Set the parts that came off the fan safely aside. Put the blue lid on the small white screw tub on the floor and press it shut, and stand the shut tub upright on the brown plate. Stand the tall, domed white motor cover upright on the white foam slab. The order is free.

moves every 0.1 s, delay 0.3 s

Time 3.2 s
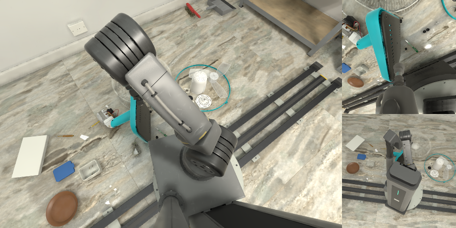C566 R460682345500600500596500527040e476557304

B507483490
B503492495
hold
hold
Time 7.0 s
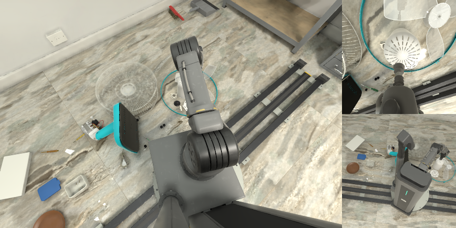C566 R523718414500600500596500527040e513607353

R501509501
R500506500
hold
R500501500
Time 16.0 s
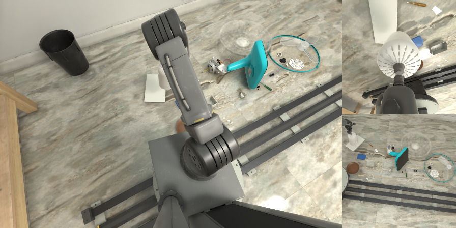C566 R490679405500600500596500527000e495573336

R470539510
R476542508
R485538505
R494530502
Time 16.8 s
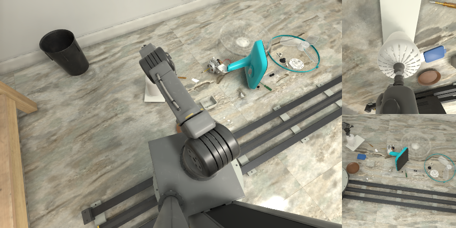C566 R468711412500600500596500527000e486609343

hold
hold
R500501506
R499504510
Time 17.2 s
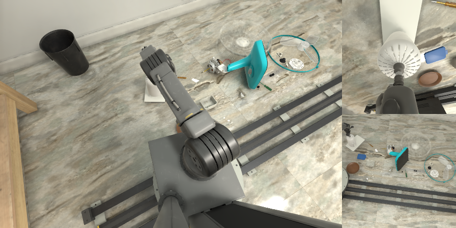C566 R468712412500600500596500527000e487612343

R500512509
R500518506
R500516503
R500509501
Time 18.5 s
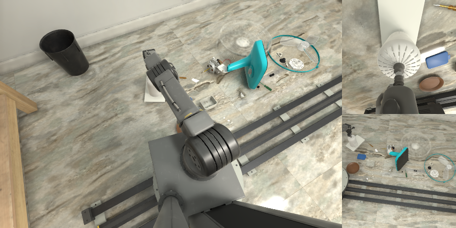C566 R468719416500600500596500527000e490625345

hold
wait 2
R501493499
R503485498
R511478496500499500500e494465499
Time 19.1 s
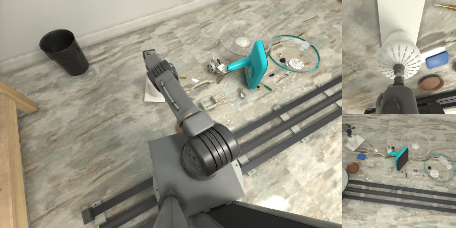C566 R468720416500600500596500527040e490625344

R522477491500498500500
R532485487500497500500
R541497483500497500500
R544503481500497500500
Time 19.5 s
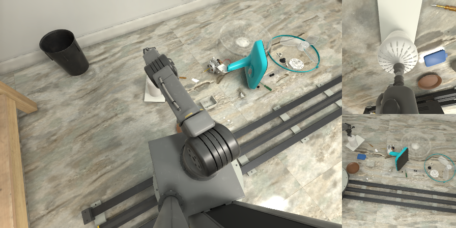C566 R470715415500600500596500528040e489616344

R544508481
R542515483499498499500
R540520484499497499500
R537525484500497500500
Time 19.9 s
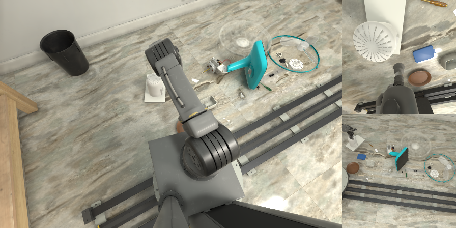C566 R490712407499600501595500532040e495599346

R536529485500497500500
R535532485500497500500
R533532486500498500500
R529535488500498500500
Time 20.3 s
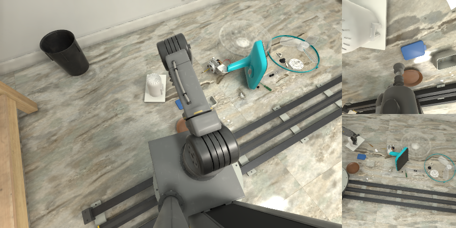C566 R505720400500600500593500536040e503600349

R524538491500497500500
R515536494500497500500
R507529497500497500500
R503519499
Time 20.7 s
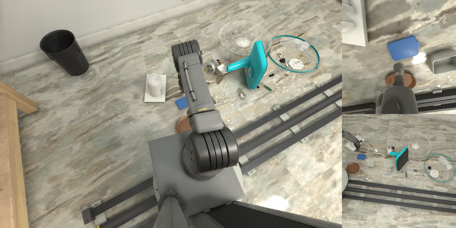C566 R520735394500600500592500539040e514609353

R501509499501498500500
R500503500
R500501500
hold
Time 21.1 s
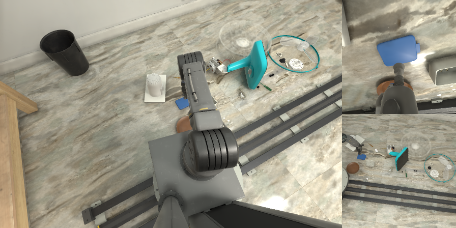C566 R524748393500600500590500543040e518621353

hold
hold
R499508500500500500460
R498517500
R498527501
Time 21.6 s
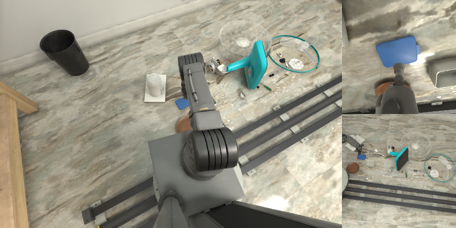C566 R524749392500600500590500544040e518622353

R498531501e496536493
R498524500
R499513500
R500506500500500500500
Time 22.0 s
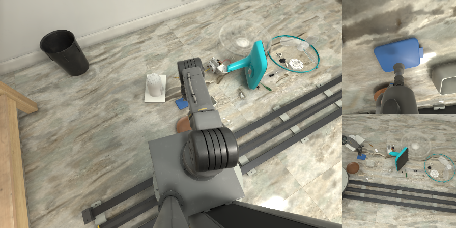C566 R524756393500600500590500544040e518630352

R500504500
hold
hold
hold
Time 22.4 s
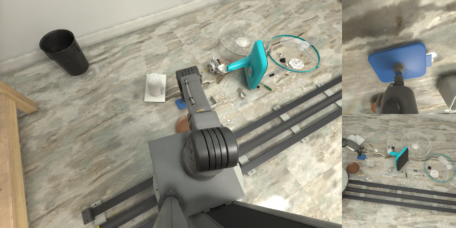C566 R523763392500600500590500544000e517638350

R500492499
R500481499
R500468501
R501460500
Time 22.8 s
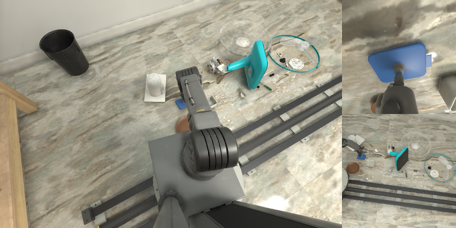C566 R523763392500600500590500544000e517638350

R508455499
R517455498
R530465497
R543479496
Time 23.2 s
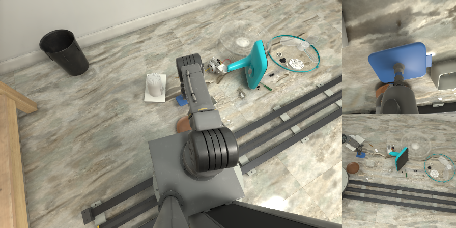C566 R524748393500600501590500544000e517623353

R549489494
R551494494
R552496495
R550498495
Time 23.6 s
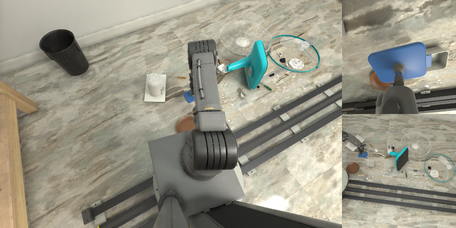C566 R539734391500600500590500544000e526607354

R542502495
R532505496
R519505498
R507505499
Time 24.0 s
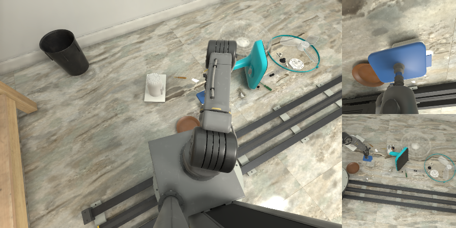C566 R561733389500600500590500545000e542606352

R502504500
hold
hold
hold
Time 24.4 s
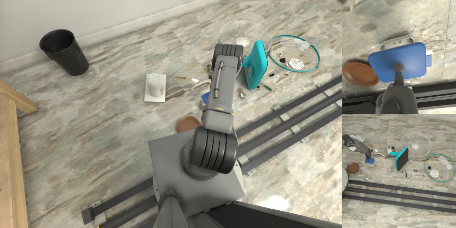C566 R568735388500600500590500545000e549609351

R499515498504500499500
R498529496507500499500
R498528496507500499500
R499520498506500499500
R499515499
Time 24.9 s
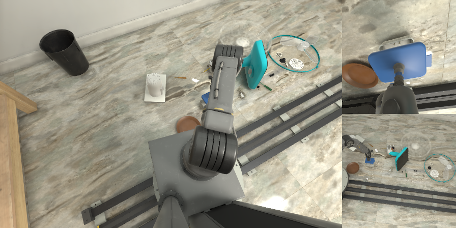C566 R569738388501600502590499544000e550611351

R500510500
R501505502501500500500
R501502504
R501501504499500500500
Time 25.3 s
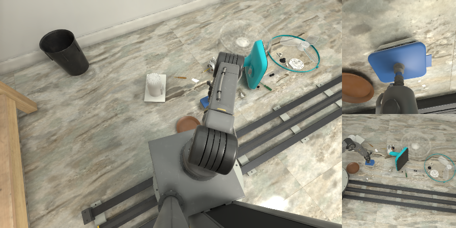C566 R568748386502599510589494544000e553619350

R502501504498500500500
R501502504497500500500
R500503503495500501500
R501502503495500501500
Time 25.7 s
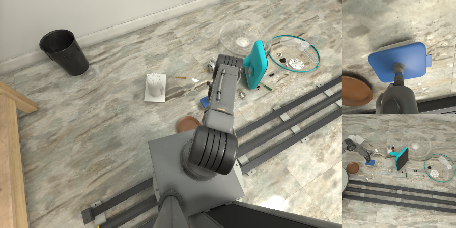C566 R568750388502599510589494544000e553621350

R501503502496500501500
R500503501496500500500e493509501
R500502501497500500500e493507501
Re498503500
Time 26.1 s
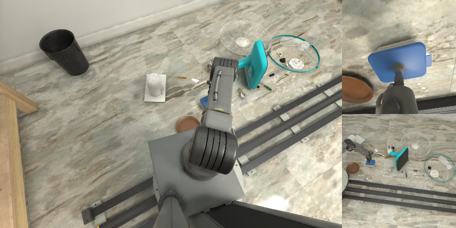C566 R569751389501600504590498544000e550624350

hold
hold
R500502500
R500505500
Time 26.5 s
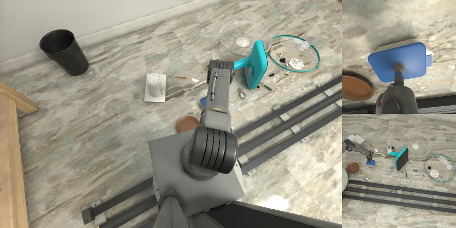C566 R569752390500600500589500545000e548627350

R500506500
R500508500
R500510500
R500512499
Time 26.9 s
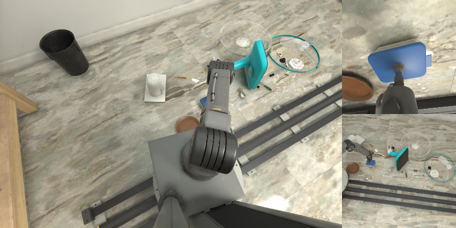C566 R569752390500600500589500545000e548628350

hold
hold
hold
R499497499
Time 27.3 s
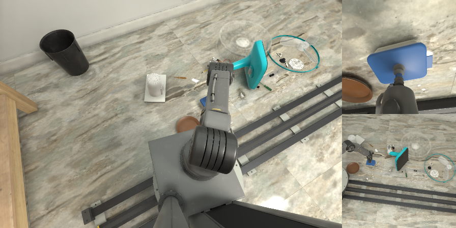C566 R569754390500600500589500545000e548630350

R499487498
R498473498
R495466493
R486471481500498500500
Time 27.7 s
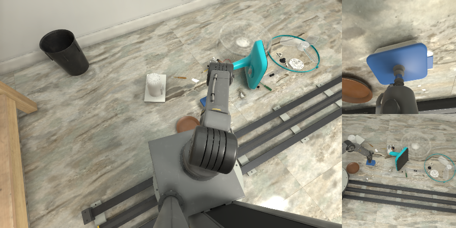C566 R569753390500600500590500545000e548627350

R476482470500497500500
R471491465499496500500
R470498462499496500500
R469501461500496501500
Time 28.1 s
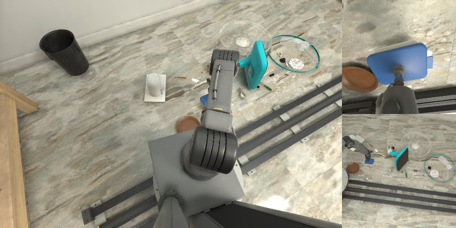C566 R564740383500600501589499546000e547609352

R470500462500496501500
R470500462499497500500
R470501462499497500500
R470501461500496500500
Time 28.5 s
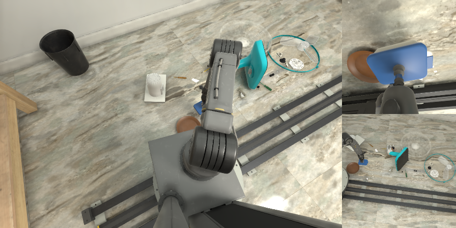C566 R552739369500600501586500551000e546604351

R471502463500496500500e493503502
R475505469500496500500e494508502
R482508477500497500500e495511502
R490508487500497500500e498511501
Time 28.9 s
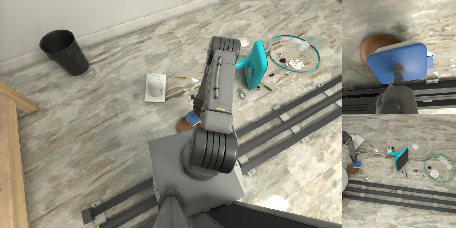C566 R537740349500600500583500556000e542603352

R496506495499497500500
R499503499500498500500
R500501500500499500500
hold
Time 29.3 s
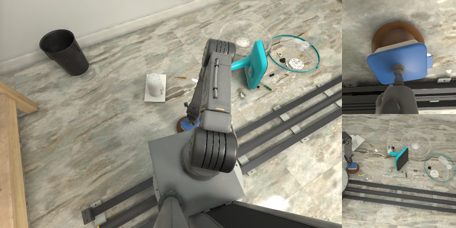C566 R531742341500600500580500560000e540607353

hold
hold
hold
R500505501
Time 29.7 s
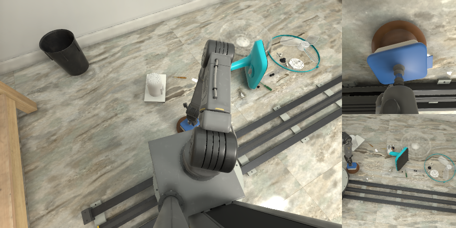C566 R530743341500600500579500562000e540607353

R500511501
R499518501
R499521501
R500516500
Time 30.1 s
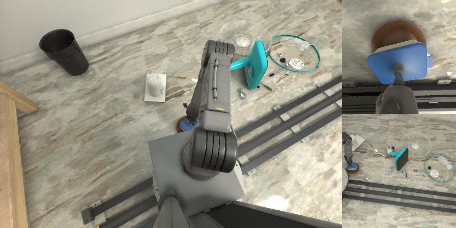C566 R530744341500600500579500562000e540608353

R500509500
R500505500
R500502500
R500502500
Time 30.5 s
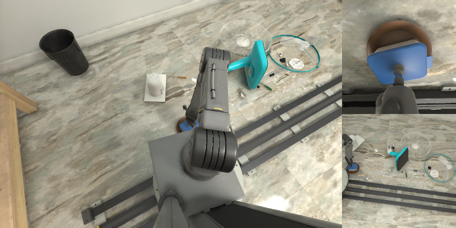C566 R530751341500600500579500562000e539616353

hold
hold
R500502500500500500530
hold
hold
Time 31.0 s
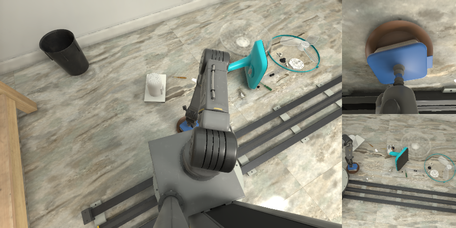C566 R530753341500600500579500562000e539617353

hold
hold
hold
R500497500
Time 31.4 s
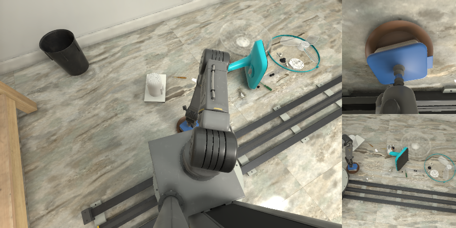C566 R530753341500600500579500562040e539617353

R500491500
R500483500
R500475500
R500469500
